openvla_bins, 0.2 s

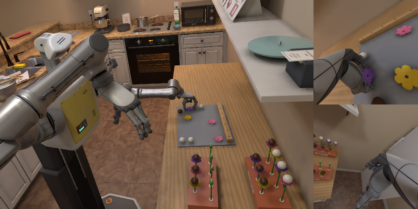R -77 63 723, 11 84 53, 80 24 -55, 104, tips 9 -10 133, 25 112 135, 7 113 135, -11 113 131. L 241 27 1705, 11 84 53, -96 23 -18, 45, tips 13 -19 134, 26 -80 136, 7 -81 135, -11 -44 66. Base. Camera 1776, -11 -84 -53

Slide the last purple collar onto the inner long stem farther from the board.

128 128 128 128 128 128 255 128 128 128 128 128 128 128 128 128 128 128 128 127 121 120 128 132 131 75 128 128 128 128 128 128 128 128 128 128 128 128 128 128 128
